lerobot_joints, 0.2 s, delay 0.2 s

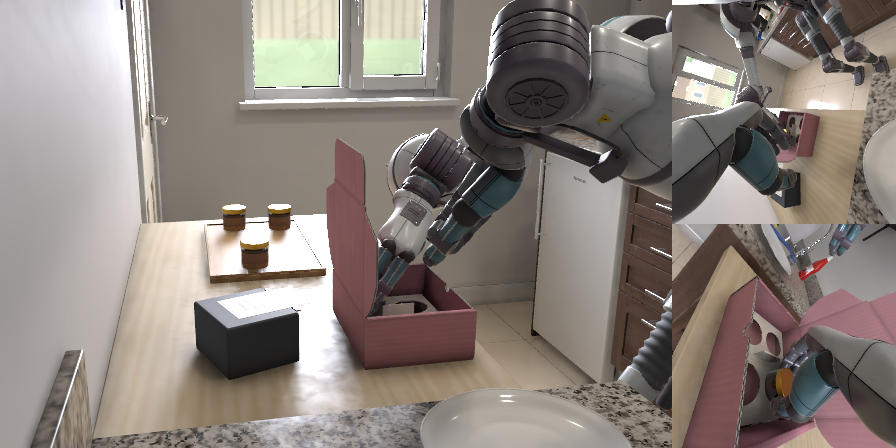R joints 81 30 -61 113 27 -73 8, 752 13 51, 42 -23 -88, 60 79 8, 47, tips 21 24 153, 30 92 155, 6 92 154. L joints 101 49 -53 72 118 -98 -117, 806 311 226, 38 -37 -85, 70 71 0, 36, tips 22 -30 153, 30 -86 154, 6 -87 154. Torso joints 429. Base. Camera 1194 947 445, -36 -89 -26, -93 38 0
{"right_j1.pos": 80.7, "right_j2.pos": 30.4, "right_j3.pos": -60.9, "right_j4.pos": 112.8, "right_j5.pos": 27.3, "right_j6.pos": -73.3, "right_j7.pos": 7.9, "right_grip.pos": 40, "right_thumb_x.pos": 21.2, "right_thumb_y.pos": 23.7, "right_thumb_z.pos": 152.9, "right_index_x.pos": 30.0, "right_index_y.pos": 91.5, "right_index_z.pos": 154.5, "right_middle_x.pos": 5.7, "right_middle_y.pos": 91.6, "right_middle_z.pos": 154.3, "left_j1.pos": 101.1, "left_j2.pos": 48.6, "left_j3.pos": -52.8, "left_j4.pos": 72.1, "left_j5.pos": 118.5, "left_j6.pos": -97.8, "left_j7.pos": -117.2, "left_grip.pos": 30, "left_thumb_x.pos": 21.8, "left_thumb_y.pos": -29.8, "left_thumb_z.pos": 153.1, "left_index_x.pos": 29.6, "left_index_y.pos": -86.3, "left_index_z.pos": 154.4, "left_middle_x.pos": 6.0, "left_middle_y.pos": -86.7, "left_middle_z.pos": 154.5, "t1.pos": 429.0, "forward.pos": 0.0, "left.pos": 0.0, "turn_left.pos": 0.0}

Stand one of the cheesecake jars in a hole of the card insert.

{"right_j1.pos": 80.9, "right_j2.pos": 30.2, "right_j3.pos": -60.8, "right_j4.pos": 113.0, "right_j5.pos": 27.2, "right_j6.pos": -74.0, "right_j7.pos": 8.3, "right_grip.pos": 42, "right_thumb_x.pos": 21.2, "right_thumb_y.pos": 22.6, "right_thumb_z.pos": 152.9, "right_index_x.pos": 30.0, "right_index_y.pos": 92.8, "right_index_z.pos": 154.5, "right_middle_x.pos": 5.7, "right_middle_y.pos": 92.8, "right_middle_z.pos": 154.3, "left_j1.pos": 101.1, "left_j2.pos": 48.6, "left_j3.pos": -52.8, "left_j4.pos": 72.2, "left_j5.pos": 118.5, "left_j6.pos": -97.8, "left_j7.pos": -117.1, "left_grip.pos": 31, "left_thumb_x.pos": 21.7, "left_thumb_y.pos": -30.1, "left_thumb_z.pos": 153.1, "left_index_x.pos": 29.6, "left_index_y.pos": -86.9, "left_index_z.pos": 154.6, "left_middle_x.pos": 6.0, "left_middle_y.pos": -86.7, "left_middle_z.pos": 154.5, "t1.pos": 429.0, "forward.pos": 0.0, "left.pos": -0.1, "turn_left.pos": 0.0}
